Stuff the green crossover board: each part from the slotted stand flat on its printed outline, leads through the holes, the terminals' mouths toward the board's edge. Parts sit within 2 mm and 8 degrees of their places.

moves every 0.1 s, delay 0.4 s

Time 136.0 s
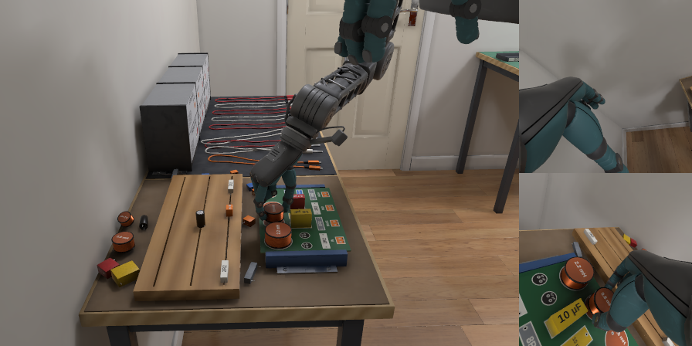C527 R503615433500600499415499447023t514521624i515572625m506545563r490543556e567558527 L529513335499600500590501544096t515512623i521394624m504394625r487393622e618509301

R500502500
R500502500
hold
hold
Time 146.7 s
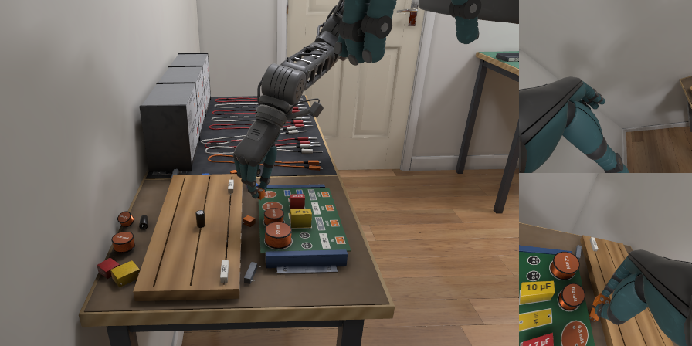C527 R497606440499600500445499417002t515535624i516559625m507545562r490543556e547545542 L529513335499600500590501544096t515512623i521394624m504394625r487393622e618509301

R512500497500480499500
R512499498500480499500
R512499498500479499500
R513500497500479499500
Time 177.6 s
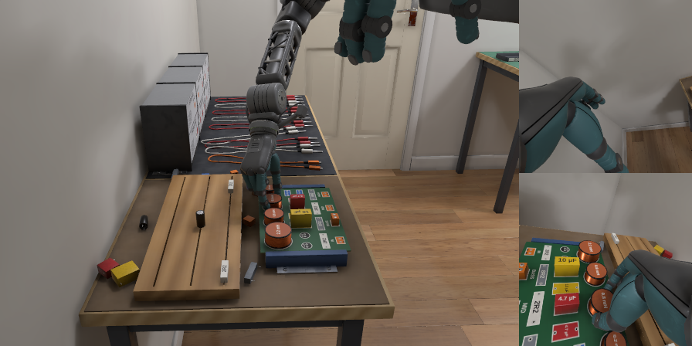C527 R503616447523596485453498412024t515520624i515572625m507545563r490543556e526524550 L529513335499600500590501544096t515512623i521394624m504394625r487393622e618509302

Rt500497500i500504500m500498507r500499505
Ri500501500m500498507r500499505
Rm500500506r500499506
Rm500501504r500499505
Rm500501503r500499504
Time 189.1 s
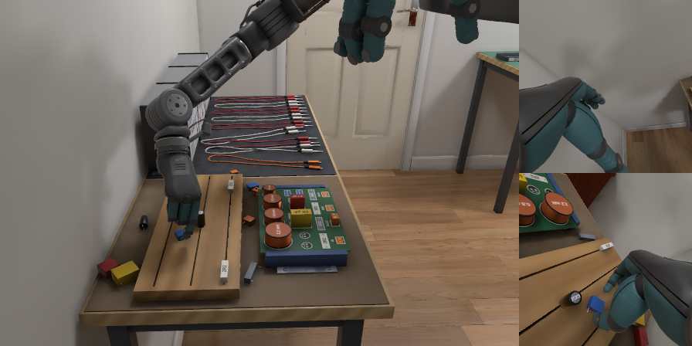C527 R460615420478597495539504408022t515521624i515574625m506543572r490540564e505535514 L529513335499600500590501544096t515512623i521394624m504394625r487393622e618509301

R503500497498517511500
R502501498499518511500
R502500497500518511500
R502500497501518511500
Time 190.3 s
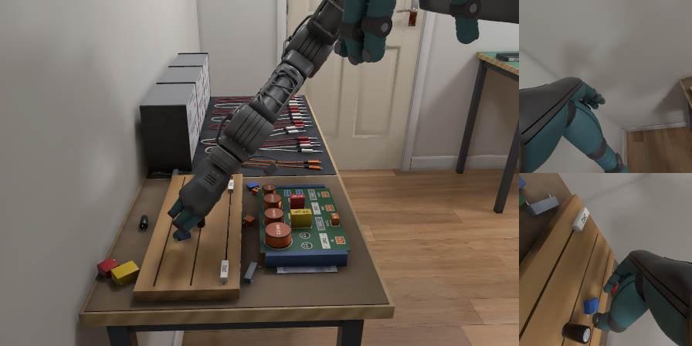C527 R461614419443578525465504406023t515521624i515573625m506543574r490540566e530555511 L529513335499600499590501544096t515512623i521394624m504394625r487393622e618509302

R499500497507517510500
R499500497507518510500
R499500496506517509500
R499501497505516508500
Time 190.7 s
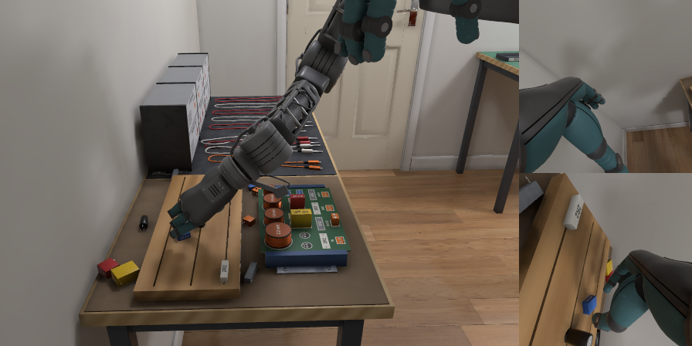C527 R461614419442568544443504418023t515521624i515573625m506543574r490540566e536561499 L529513335499600499590501544096t515512623i521394624m504394625r487393622e618509302

R499501498505514507500
R499503499504511506500
R499505499503507504500
R500504500502504502500
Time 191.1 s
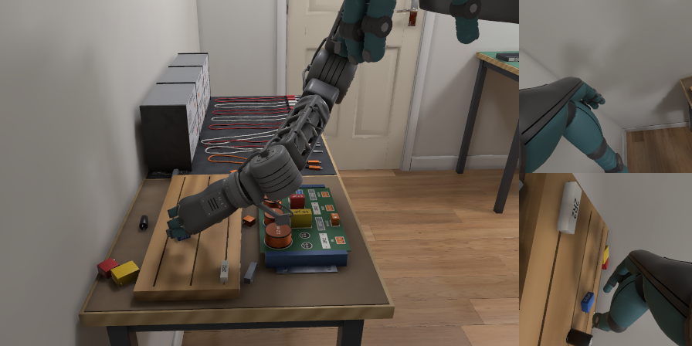C527 R461614419447557563424502435023t515521624i515573625m506543574r490540566e538562484 L529513335499600499590501544096t515512623i521394624m504394625r487393622e618509302

R500502500
hold
hold
hold
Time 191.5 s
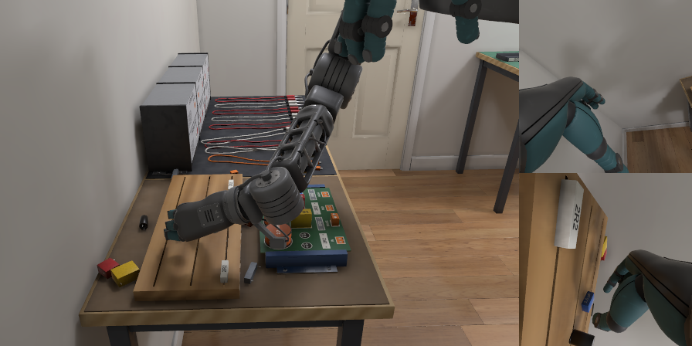C527 R461615419453550573416499446023t515521624i515573625m506543574r490540566e538560476 L529513335499600499590501544096t515512623i521394624m504394625r487393622e618509302

R500505501
R500509502499501499500
R500512502
R500510501
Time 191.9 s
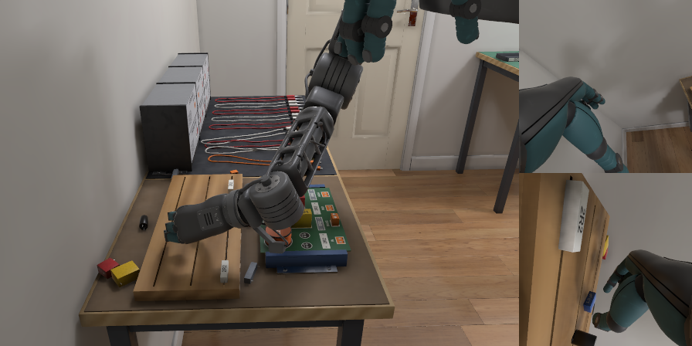C527 R461615419453549573415499447023t515521624i515573625m506543574r490540566e538560476 L529513335499600500590501544096t515512623i521394624m504394625r487393622e618509301

R500507501
hold
hold
Rt500505500i500495500
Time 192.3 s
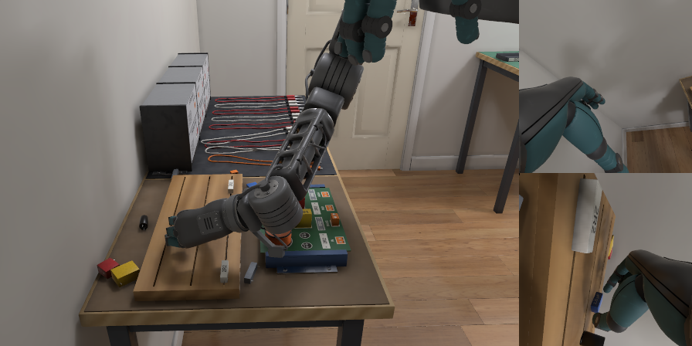C527 R461619419454550573415499447023t515521624i515573625m506543574r490540566e538560474 L529513335499600499590501544096t515512623i521394624m504394625r487393622e618509302

Rt500501500i500499500
Rt501505499i501495499m500500499r500500499
Rt500503500i500496500m500500501r500500501
Ri499497501
Rt500501501i499498501m500500501r500500501
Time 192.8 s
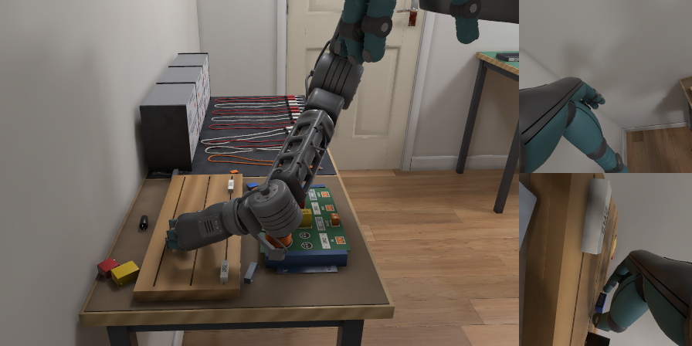C527 R461620419454551573415499447019t515523624i515571625m506543574r490540566e538560474 L529513335499600500590501544096t515512623i521394624m504394625r487393622e618509301

Rt500502501i500496500
Rt500503501
Rt500502499i500496499
Rt501508498i501491498m500500498r500500498
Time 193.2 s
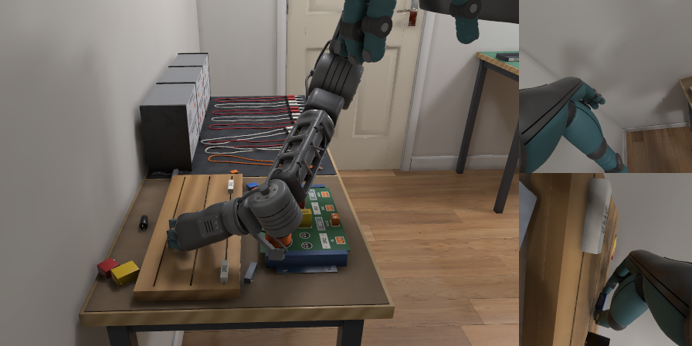C527 R461620419454551573415499447015t515526624i515568626m506543574r490540566e538560474 L529513335499600500590501544096t515512623i521394624m504394625r487393622e618509302

Rt501513496i502486496m500500497r500500497
Rt501514496i502486496m500500497r500500497
R500499500i502486496m500500497r500500497
R500495500m500500497r500500497
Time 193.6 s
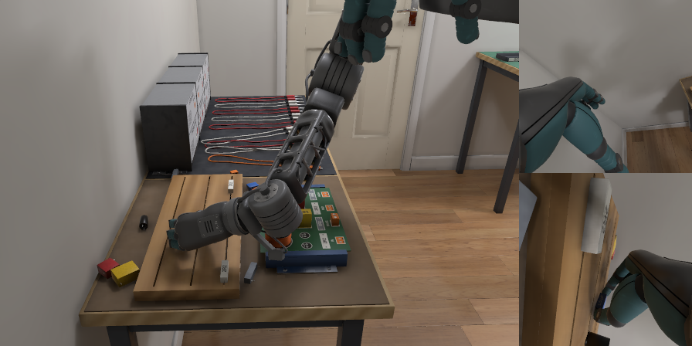C527 R461620419454551573415499447012t515527624i515566625m506543574r490540566e538560474 L529513335499600500590501544096t515512623i521394624m504394625r487393622e618509302

R500491500m500500497r500500497
R500489500m500500497r500500497
R500490499
R500494499m500500497r500501497
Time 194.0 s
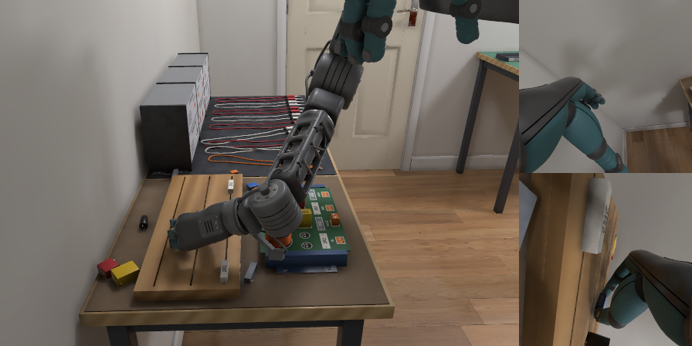C527 R461620419454551573415499447011t515528624i515564625m506543570r490540562e538560475 L529513335499600500590501544096t515512623i521394624m504394625r487393622e618509302

hold
Rm500500497
Rm500501498r500501499
hold
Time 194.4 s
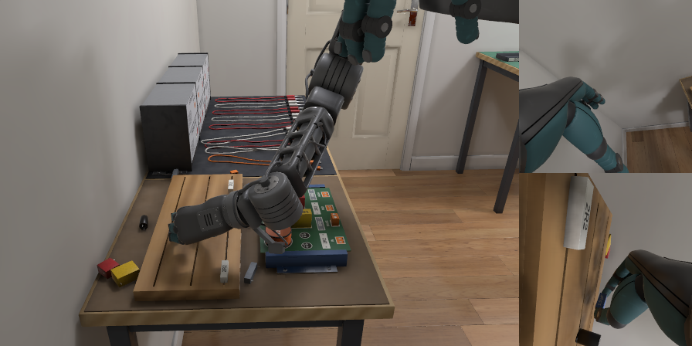C527 R461616419454551573415499447011t515528624i515564625m507543567r490540559e538561476 L529513335499600500590501544096t515512623i521394624m504394625r487393622e618509302

R500494500
R501485500499499500500m500501499r500501499e497500509
R505479504497497497500
R511480510494495493500
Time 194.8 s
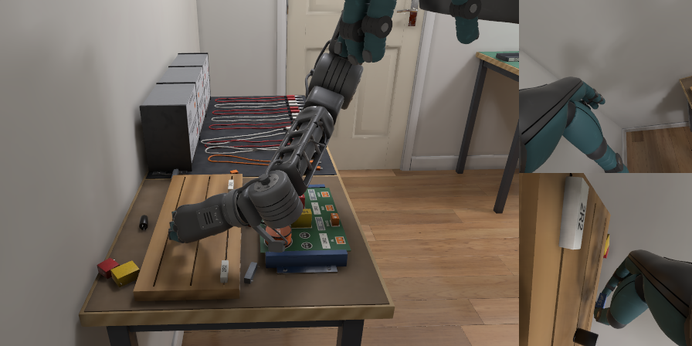C527 R461616419454550573415499447011t515528624i515564625m507544564r490542557e538561476 L529513335499600500590501544096t515512623i521394624m504394625r487393622e618509302

R516486515491492490500
R519492518489490488500
R520496519489489487500
R520498519488489487500
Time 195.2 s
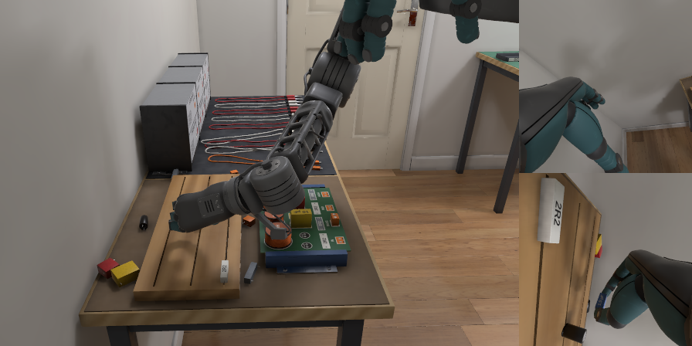C527 R463609421454556569417501444011t515528624i515564625m507545563r490543556e538562484 L529513335499600500590501544096t515512623i521394624m504394625r487393622e618509302

R520498519488489487500
R520498519488489487500
R519499519489489487500
R519499519489490486500
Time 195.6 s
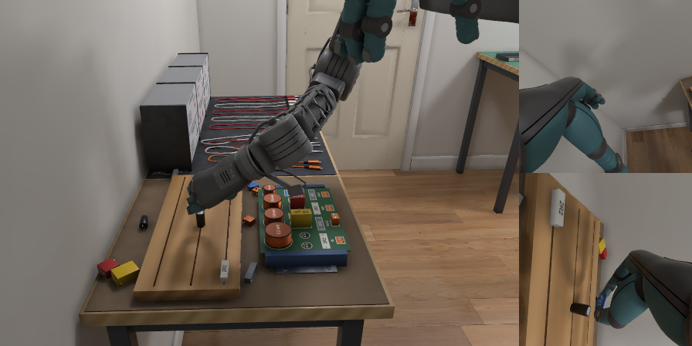C527 R470607427456573552427504432011t515528624i515564625m507545563r490543556e543562503 L529513335499600500590501544096t515512623i521394624m504394625r487393622e618509301

R519499519489490486500e497480544
R519499520490490485500
R519499520491489485500
R518499519491489484500
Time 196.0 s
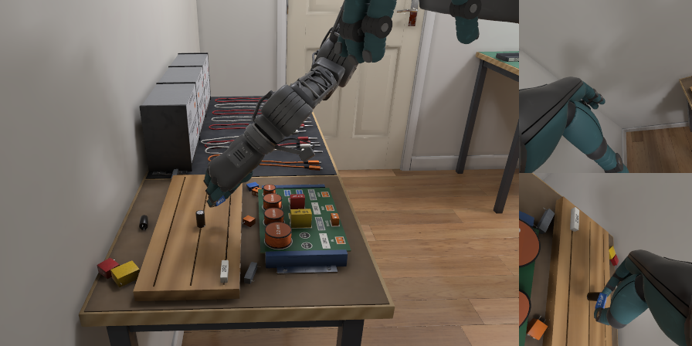C527 R478607434464587533439505421011t515528624i515564625m507545563r490543556e545558521 L529513335499600500590501544096t515512623i521394624m504394625r487393622e618509302

R518499519492489483500
R518500519492490483500
R518499519493490483500
R518500518494490483500
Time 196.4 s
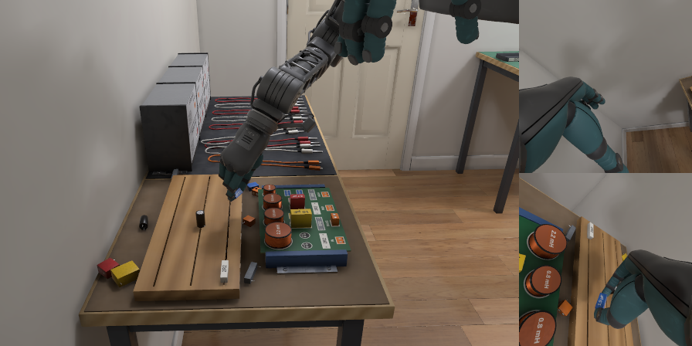C527 R487607441479596517453505412011t515528624i515564625m507545563r490543556e542547538 L529513335499600500590501544096t515512623i521394624m504394625r487393622e618509301

R517500518495489482500
R517500518495489482500
R517500518496490482500
R518500517496490482500
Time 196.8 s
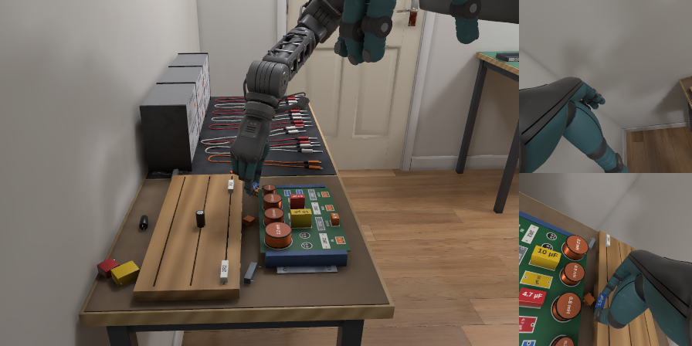C527 R495607448500600506468505405011t515528624i515564625m507545563r490543556e536534549 L529513335499600500590501544096t515512623i521394624m504394625r487393622e618509301

R518500516496489482500
R518500516495489482500
R517504515496490483500
R515510513496491485500
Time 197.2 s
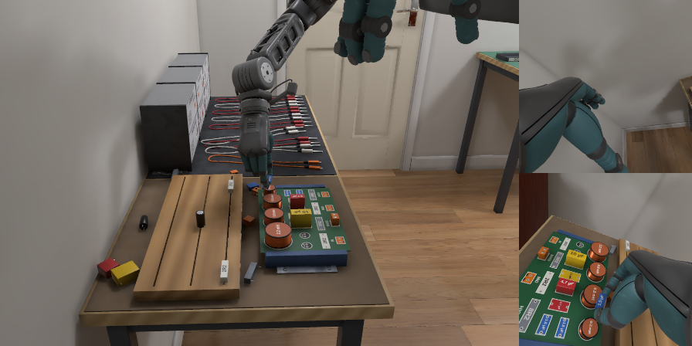C527 R502607455523597502484506401011t515528624i515564625m507545563r490543556e531525553 L529513335499600500590501544096t515512623i521394624m504394625r487393622e618509301

R511515509497493489500
R506517504
R502514502
R500509500
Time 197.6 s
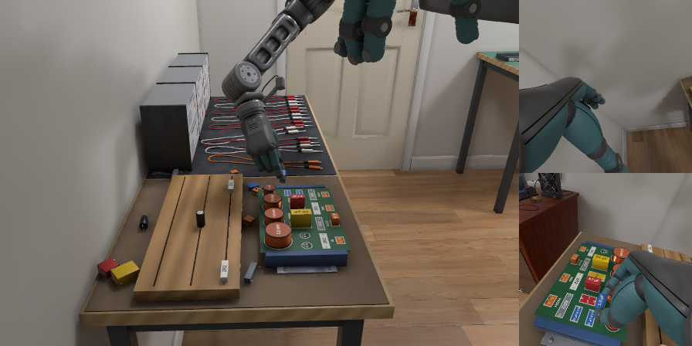C527 R510608462544590501500502400011t515528624i515564625m507545563r490543556e531527552 L529513335499600500590501544096t515512623i521394624m504394625r487393622e618509301

R500504500
hold
R500500500
hold
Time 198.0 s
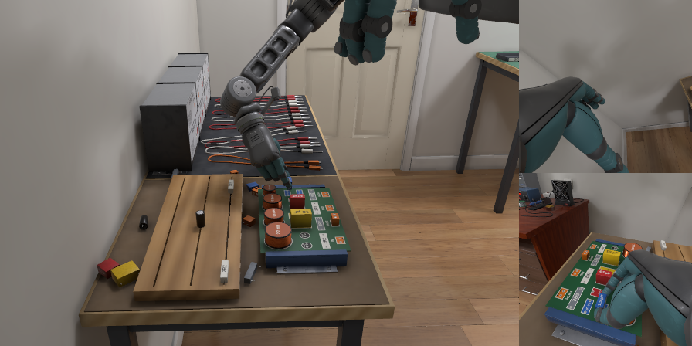C527 R512613463548587502503500400011t515528624i515564625m507545563r490543556e532531549 L529513335499600499590501544096t515512623i521394624m504394625r487393622e618509302

hold
R498500499500500499500
R497500499499500499500
R498501499
R500502500
R501502500
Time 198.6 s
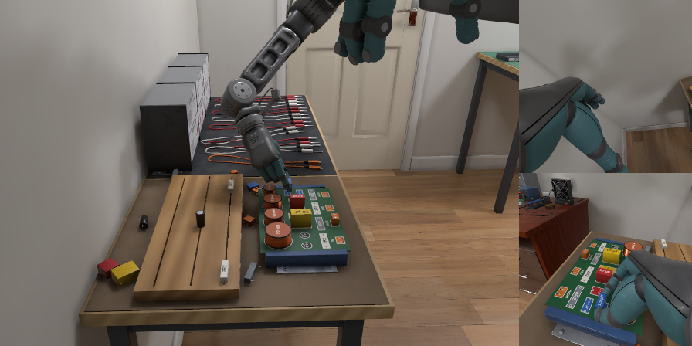C527 R512614463548588502503501400011t515528624i515564625m507545563r490543556e532531549 L529513335499600500590501544096t515512623i521394624m504394625r487393622e618509301

R500502500
R500502500
R500502500
R500502500
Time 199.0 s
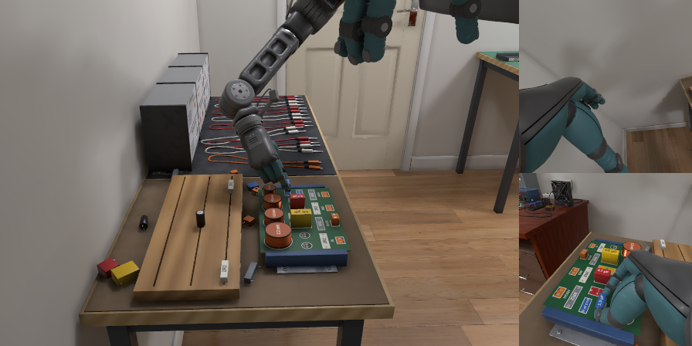C527 R511614462549587501503500400011t515528624i515564625m507545563r490543556e532532548 L529513335499600500590501544096t515512623i521394624m504394625r487393622e618509302

R500502500
hold
hold
hold
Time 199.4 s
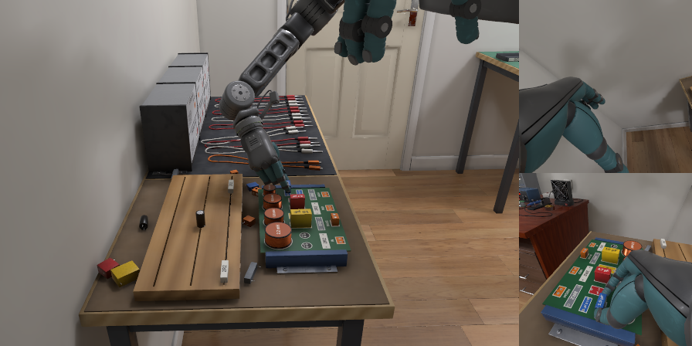C527 R511615462549587501503500400011t515528624i515564625m507545563r490543556e532532548 L529513335499600500590501544096t515512623i521394624m504394625r487393622e618509301

R500502500
R500503500
R500504500
R500503500t501510498i502489497
Rt500503499i500496499
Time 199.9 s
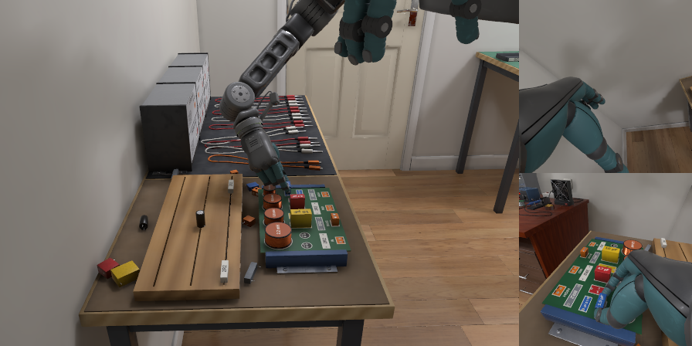C527 R511616462549587501503500400011t515528624i515564625m507545563r490543556e532533548 L529513335499600500590501544096t515512623i521394624m504394625r487393622e618509301

Rt500499500i500501500
Rt500497500i500503500
Rt500495500i500505500
Rt500494500i500507500m500499505r500498504
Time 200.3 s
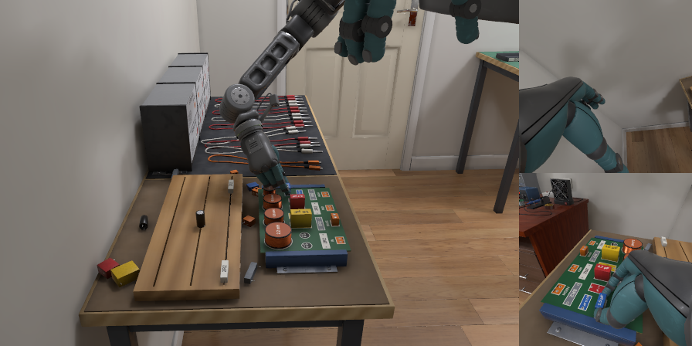C527 R511617462549587501503500400013t515527624i515565625m507545563r490543556e533533547 L529513335499600500590501544096t515512623i521394624m504394625r487393622e618509302

R500500500t500497500i500505500m500498507r500497506
Ri500502500m500498507r500497507
Rm500500506r500499506
Rm500500504
Rm500500503r500501503
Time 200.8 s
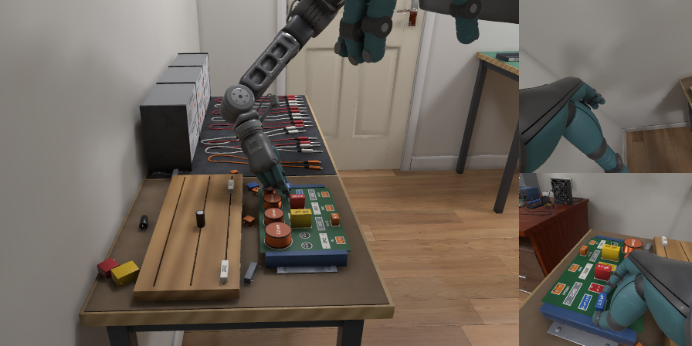C527 R511617462549587501503500400021t515522624i515572625m507544567r490541559e533533547 L529513335499600500590501544096t515512623i521394624m504394625r488393622e618509301

hold
hold
R498489501500501500500
R495480503500503502500
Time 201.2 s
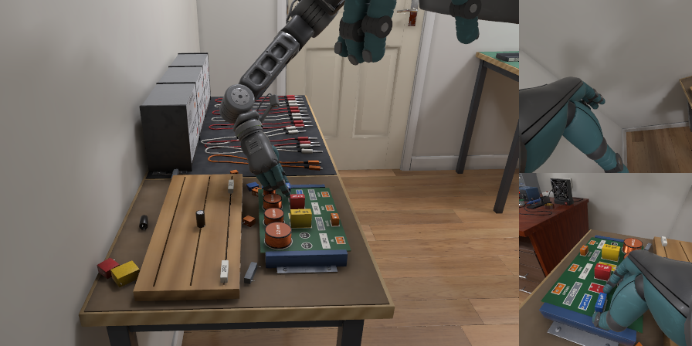C527 R511617462549587501503500400021t515522624i515572625m507543573r490540566e533533547 L529513335499600500590501544096t515512623i521394624m504394625r487393622e618509301

R487480507501508505500
R480489510503513507500t500504500i500495500
R476496512503516508500
R475499513503517509500t500504500i500495500
R475501513503518510500t500501500i500499500
